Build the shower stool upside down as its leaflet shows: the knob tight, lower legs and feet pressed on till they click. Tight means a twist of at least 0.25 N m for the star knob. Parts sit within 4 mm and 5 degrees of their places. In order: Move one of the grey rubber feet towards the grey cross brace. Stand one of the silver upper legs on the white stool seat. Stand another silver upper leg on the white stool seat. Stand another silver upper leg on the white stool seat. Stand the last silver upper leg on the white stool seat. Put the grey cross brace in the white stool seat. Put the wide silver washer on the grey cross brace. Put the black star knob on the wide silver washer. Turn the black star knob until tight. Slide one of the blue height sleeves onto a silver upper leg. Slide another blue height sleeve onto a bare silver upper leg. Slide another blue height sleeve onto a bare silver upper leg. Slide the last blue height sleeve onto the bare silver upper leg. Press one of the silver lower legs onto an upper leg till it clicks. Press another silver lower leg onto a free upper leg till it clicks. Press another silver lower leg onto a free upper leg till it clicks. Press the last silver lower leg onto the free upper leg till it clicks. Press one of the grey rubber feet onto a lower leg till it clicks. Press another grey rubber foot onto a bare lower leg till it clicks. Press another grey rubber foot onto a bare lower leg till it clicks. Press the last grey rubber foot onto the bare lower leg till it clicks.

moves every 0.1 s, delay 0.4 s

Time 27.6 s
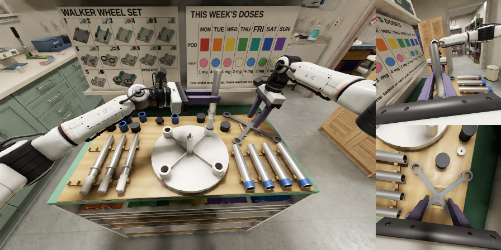C544 R581611370488599500496500600060e599540295 L529567354596514523524500403024e411567286 E497544

L500516500
L500512500
L500506500
L500502500
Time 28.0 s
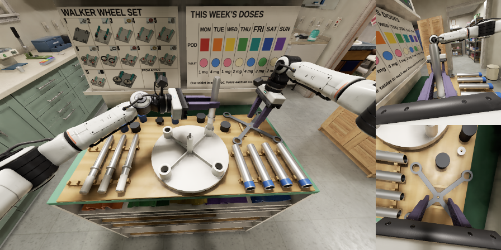C544 R581611370488599500496500600060e599540295 L529573354596514523524500403024e412570285 E497544

hold
hold
L500500500500500500520
hold
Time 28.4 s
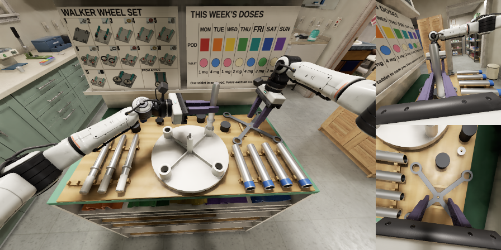C544 R581611370488599500496500600060e599540295 L529577354596514523524500403024e413573284 E497544

hold
hold
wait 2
L498500500
L495500499
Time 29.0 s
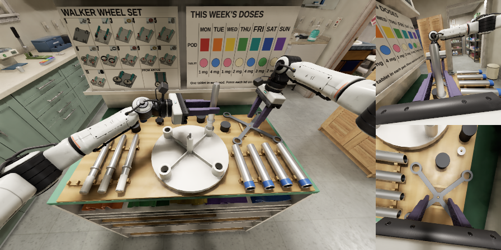C544 R581611370488599500496500600060e599540295 L529577354596514523524500403044e413573284 E497544

L487499497
L476497494499499501500
L468497493497497503500e468486489
L465498493493495505500e465478489
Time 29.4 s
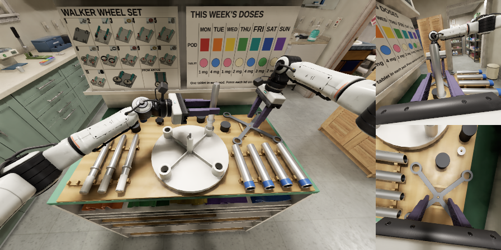C544 R581611370488599500496500600060e599540295 L528577354596514523524500403044e412573283 E497544

L465502493490493507500e465470489
L465505494489491508500
L465507495488491509500
L465509494487491510500
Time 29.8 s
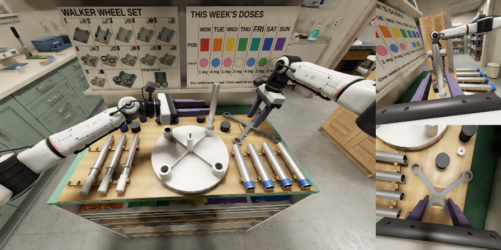C544 R581611370488599500496500600060e599540295 L516577351594520527528496404044e400568279 E497544

L464511494487490510500
L464511494487490510500
L464512493487491510500
L465512493487491509500
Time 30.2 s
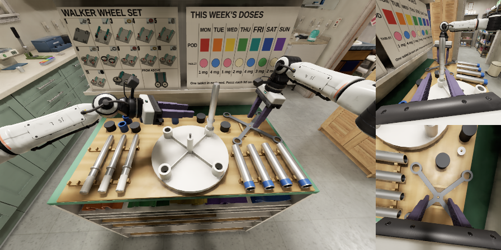C544 R581611370488599500496500600060e599540295 L500580349586537535543484411044e387552274 E497544

L464512493487490509500
L464512493487490510500
L464512493487491510500e495484492
L464513492487491510500
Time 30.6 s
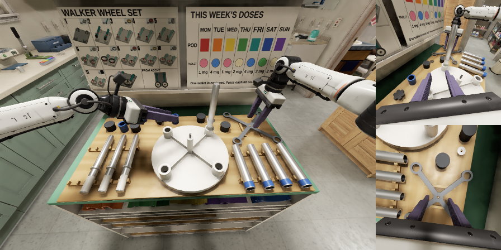C544 R581611370488599500496500600060e599540295 L486584346575554538557476421044e382543269 E497544

L464512492487490510500
L464512492488490510500
L463512492488490510500
L463512491487490510500
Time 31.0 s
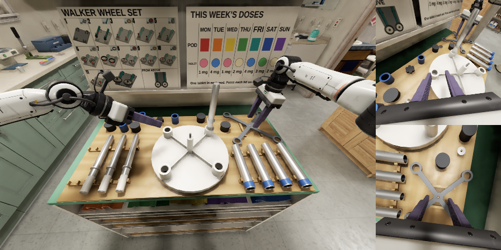C544 R581611370488599500496500600060e599540295 L468590342559573535573471438044e377535263 E497544

L462511491487490510500
L462511491487491510500
L462512490487491510500e502493502
L463511490487490510500e503492503
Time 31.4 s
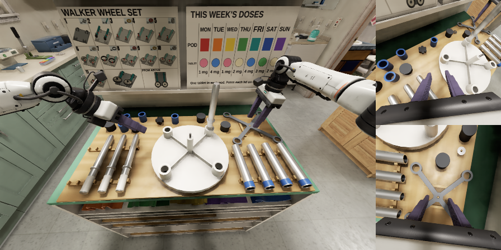C544 R581611370488599500496500600060e599540295 L453595339544585529584472454044e376533261 E497544

L464511490488490510500
L465511490488490510500
L468511491487490510500
L471511492487490510500
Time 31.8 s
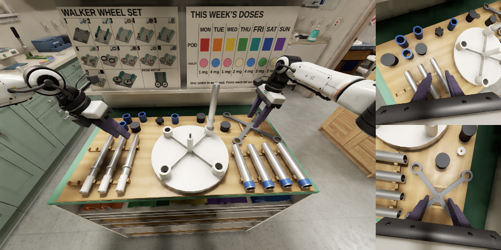C544 R581611370488599500496500600060e599540295 L435600334526595515594479475044e376530261 E497544

L476509492488491509500
L482507493489492509500
L489506495491493507500
L495504498495496504500
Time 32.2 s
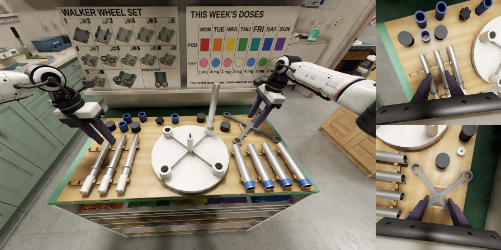C544 R581611370488599500496500600060e599540295 L422604331512599501599488491044e378529263 E497544

L498502499498498502500
hold
hold
hold
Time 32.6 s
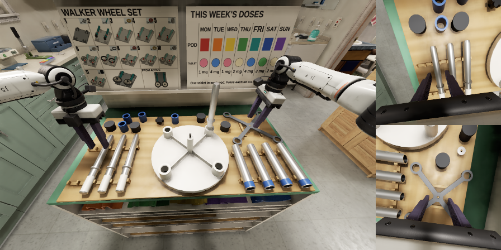C544 R581611370488599500496500600060e599540295 L415607328502599486600499503044e382529270 E497544

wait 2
L500503500
L500509499
L499517497
L499523497
L500523497
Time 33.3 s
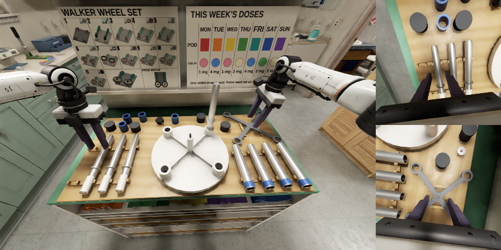C544 R581611370488599500496500600060e599540295 L415608328501599486600500504044e383529270 E497544

L500518498500500501460e502503503
L500512499500500501460
L500506499501500500460
L500503499500500500460
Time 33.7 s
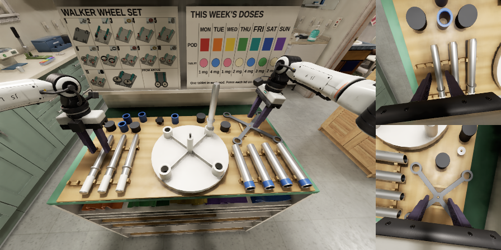C544 R581611370488599500496500600060e599540295 L414616327501599486600500504044e382532270 E497544

hold
hold
hold
hold
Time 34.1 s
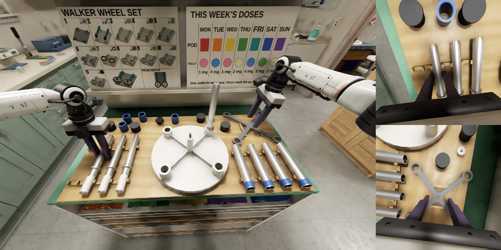C544 R581611370488599500496500600060e599540295 L414620326500599486600500504024e383533271 E497544

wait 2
L500499500
L500495500500500499500
L501485500501501499500
L503475501503502498500
L509471505507505496500
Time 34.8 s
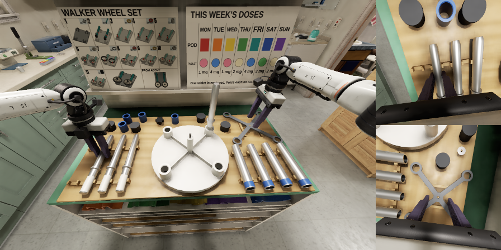C544 R581611370488599500496500600060e599540295 L414620326500599486600501504024e383533271 E497544

L515471507510507493500
L521473510512508492500
L526475512513509491500
L529477513514509491500
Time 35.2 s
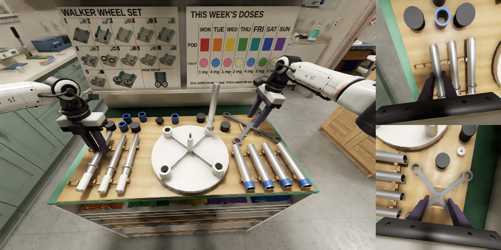C544 R581611370488599500496500600060e599540295 L416611327503600492600497500024e380530267 E497544

L530478513514509491500
L529479513513510491500
L528481513513510491500
L528481512514509490500e496500493
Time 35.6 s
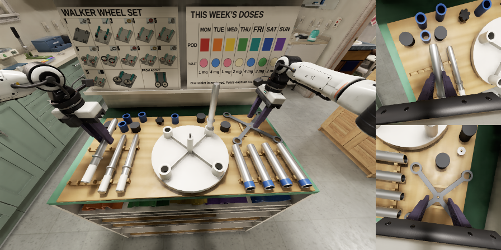C544 R581611370488599500496500600060e599540295 L425601331514599508598487487024e377528263 E497544

L528481511514509490500
L527481511514509491500
L526482511514509491500
L525482511514509491500
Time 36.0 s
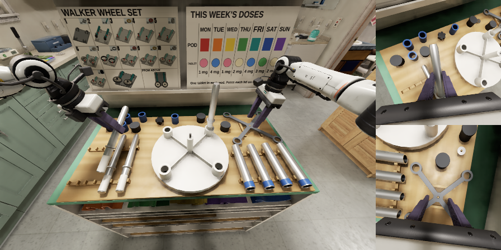C544 R581611370488599500496500600060e599540295 L440591338531591527592478467024e375529258 E497544

L525481510514509491500
L525481509514509491500
L525482508514510491500
L525483508514510491500
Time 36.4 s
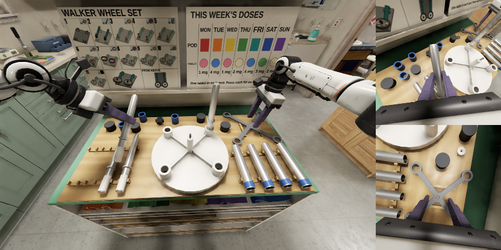C544 R581611370488599500496500600060e599540295 L452583343548578540583475450024e373531256 E497544

L525483509514509491500
L524484508513509491500
L524485507513509491500
L523486506514509490500
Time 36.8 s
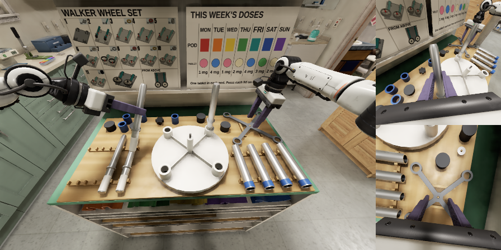C544 R581611370488599500496500600060e599540295 L463575347563562547571478433024e373535256 E497544

L522488505514510491500
L519491505514510491500
L516493504514509491500
L513497502514508492500
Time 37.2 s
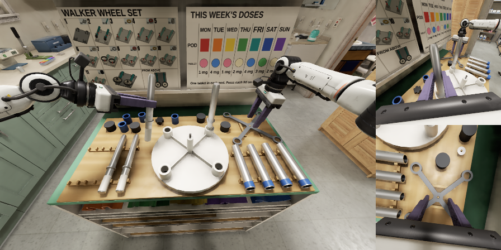C544 R581611370488599500496500600060e599540295 L473568350577542548558484420024e374541259 E497544

L509499501512507493500
L505500501508505495500
L502501500504503497500
hold
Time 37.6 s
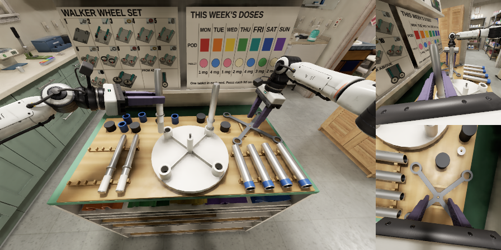C544 R581611370488599500496500600060e599540295 L480565352587524543546493411024e377550261 E497544

hold
hold
hold
hold
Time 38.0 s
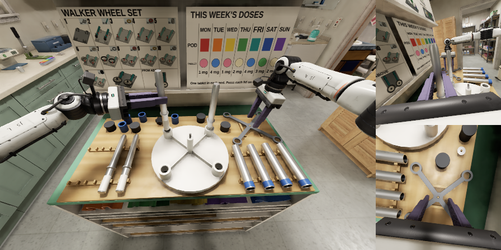C544 R581611370488599500496500600060e599540295 L482566352591514539540500408024e380561262 E497544

L500502500501500500500
L501504500
L501506500
L501509500
L500514500
L500518501
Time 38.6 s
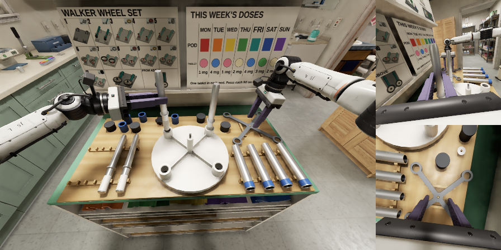C544 R581611370488599500496500600060e599540295 L482566352591514539540500408024e380561262 E497544

L500519500
L500516500
L500511500
L500506500
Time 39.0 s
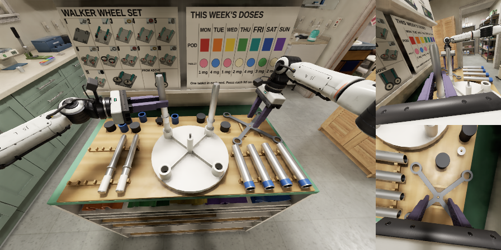C544 R581611370488599500496500600060e599540295 L482571352591514540540500408024e381565261 E497544

hold
hold
L500501500500500500520
hold
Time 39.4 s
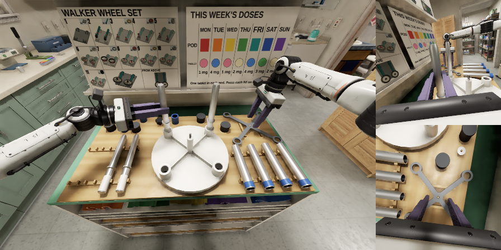C544 R581611370488599500496500600060e599540295 L482577352591514539540500408024e382567261 E497544

hold
hold
hold
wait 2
L497499499
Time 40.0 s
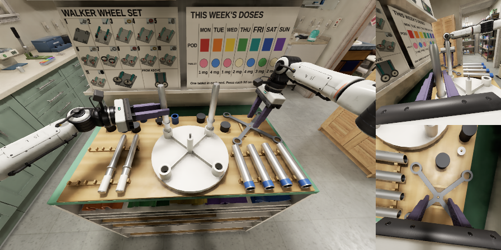C544 R581611370488599500496500600060e599540295 L482578352591514539540500408044e382568261 E497544

L493498497
L484498493499499500500e489493489
L476498490498499501500e484488483
L474499490495497503500
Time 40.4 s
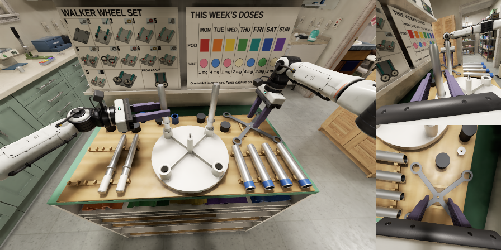C544 R581611370488599500496500600060e599540295 L482578352591514539540500408044e382568261 E497544

L477502491492495505500
L481507493489493507500
L482510495487492508500
L483511495487491509500
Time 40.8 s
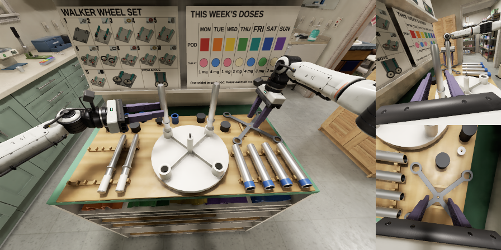C544 R581611370488599500496500600060e599540295 L476577349590515540541499409044e378564256 E497544

L483512495487491509500
L483512495487492508500
L483513494486492508500
L484513494486491508500
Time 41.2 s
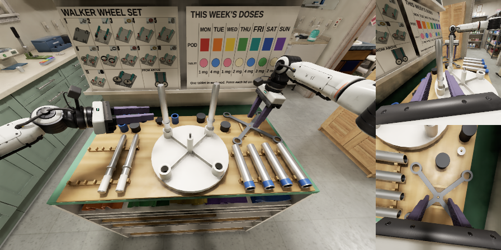C544 R581611370488599500496500600060e599540295 L465580346582533546552488416044e371551249 E497544

L485512495487491508500
L485512495487491509500
L485512494486491509500
L484512494486491508500
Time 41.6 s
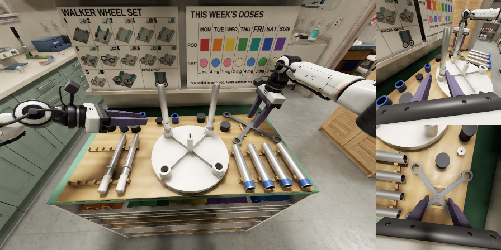C544 R581611370488599500496500600060e599540295 L458585343571552548565480426044e369544248 E497544

L484512494486491508500
L485511494487492509500
L486511493487492509500
L485511493487491508500
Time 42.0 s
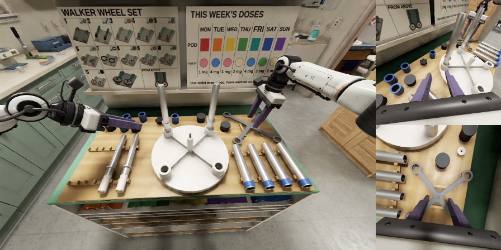C544 R581611370488599500496500600060e599540295 L451591341557569545577476441044e370540250 E497544

L485510493487491508500e507491513
L485510493487491509500
L485510493487491509500
L486510492486492508500
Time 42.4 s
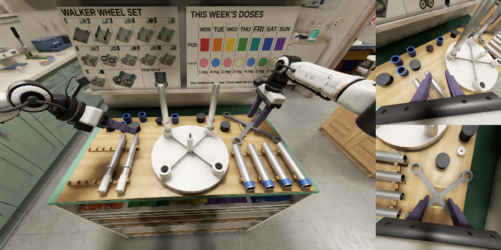C544 R581611370488599500496500600060e599540295 L445596338541584535587475457044e372538254 E497544

L486509492486492508500
L487510493487491509500
L488509493487491509500
L489509493487492509500
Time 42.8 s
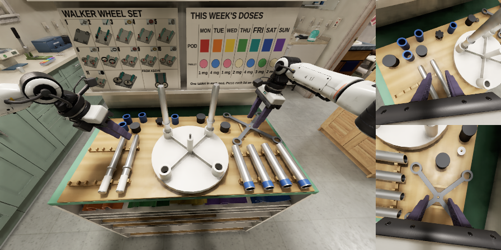C544 R581612370488599500496500600060e599541295 L438601335526594522594480474044e375536260 E497544

L491508493487492508500
L493507494488492508500
L494506495490493507500
L497504497493495505500
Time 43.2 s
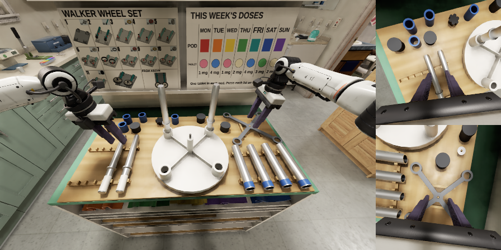C544 R581612370488599500496500600060e599540295 L433604332514599507598487488044e379535266 E497544

L498503498496497503500
hold
L500500500
hold
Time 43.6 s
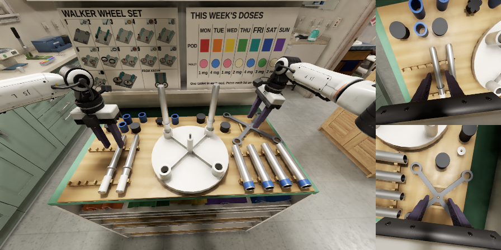C544 R581612370488599500496500600060e599540295 L429608329503599490600498501044e386534274 E497544

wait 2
L500504500
L500509499
L500517497
L500523497
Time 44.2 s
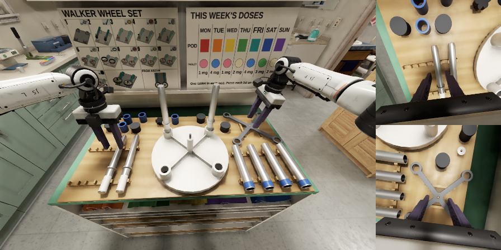C544 R581612370488599500496500600060e599540295 L429608329500599486600500504044e387534276 E497544

Re501500500 L500523497e499506500
L500518498500500499460
L500511498500500499460
L500506499500500500460
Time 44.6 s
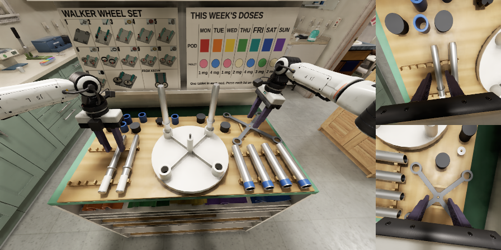C544 R581612370488599500496500600060e599540295 L429614328500599486600500504044e387536276 E497544

L500503499
L500501500500500500465
hold
hold
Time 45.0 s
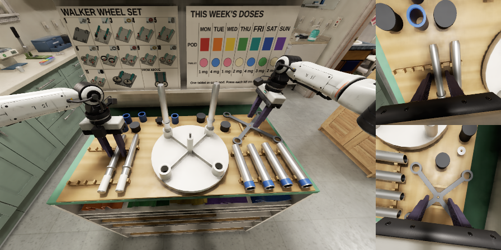C544 R581611370488599500496500600060e599540295 L429620327501599486600500504044e387538275 E497544

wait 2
L500498500
L500494500
L501484500501501499500
L504476500502502498500
L512472499505505495500
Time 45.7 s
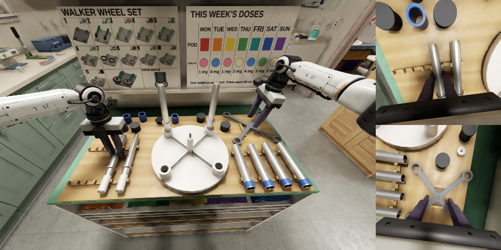C544 R581611370488599500496500600060e599540295 L429620327501599486600500504024e387538275 E497544

L522471498507509492500
L530473496509511490500
L537475496510511489500
L541478494509511488500
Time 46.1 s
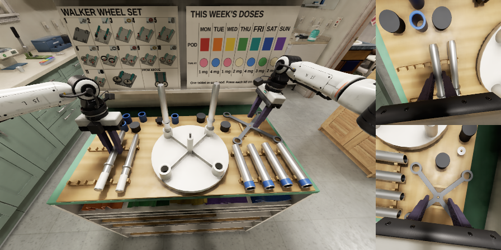C544 R581611370488599500496500600060e599540295 L431612327503599489600497501024e386536274 E497544

L542479493509511488500e496497495
L542479493510512489500e497496496
L541479493510512489500
L540479493510511488500
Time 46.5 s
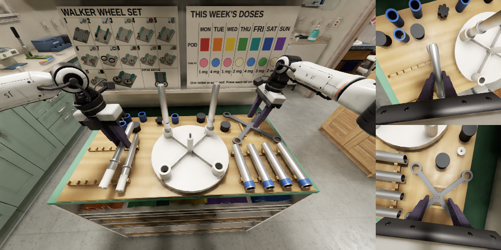C544 R581611370488599500496500600060e599540295 L447600325519598503597482481024e381533269 E497544

L539479493510511488500
L538480493510512488500
L538481493510512489500
L537482492510511489500
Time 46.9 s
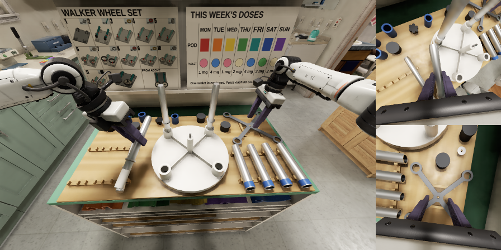C544 R581611370488599500496500600060e599540295 L463592322534593512589472464024e381532268 E497544

L536481492510511488500
L535482493510512488500e501504502
L534483493510512489500
L534484492510511489500
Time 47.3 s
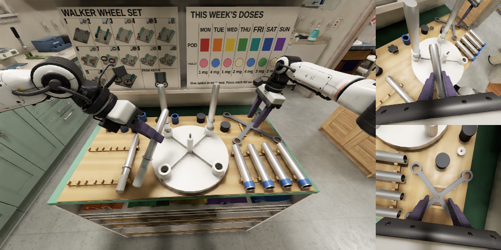C544 R581611370488599500496500600060e599540295 L482582319554582519573465442024e381534268 E497544

L533485493510511489500
L532486493510512488500
L532487493510512488500
L531489493510511489500
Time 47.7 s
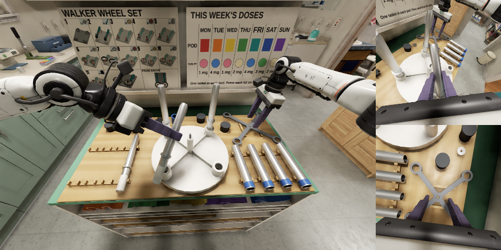C544 R581612370488599500496500600060e599540295 L497575315570568520555464425024e382537270 E497544

L530490493510511489500
L528491494510511489500
L526493494510511489500
L524494494510511488500
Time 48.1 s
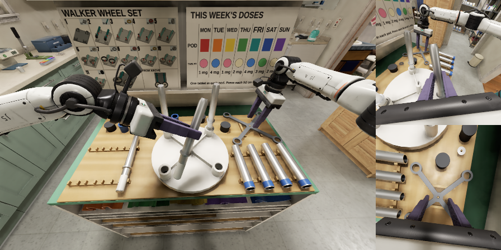C544 R581612370488599500496500600060e599540295 L512569312584552515535470411024e386543274 E497544

L522496494510512488500
L519497494510512489500
L516499495510511489500
L512500496510510489500
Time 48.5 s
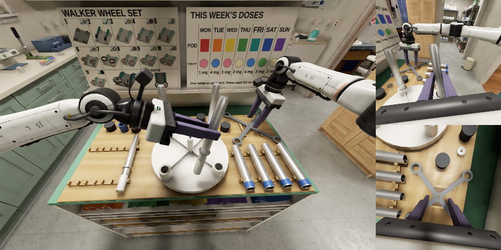C544 R581612370488599500496500600060e599540295 L522566310592538508517479404024e390550277 E497544

L508501496509509491500
L504501497506506494500
L502501499503503497500
hold
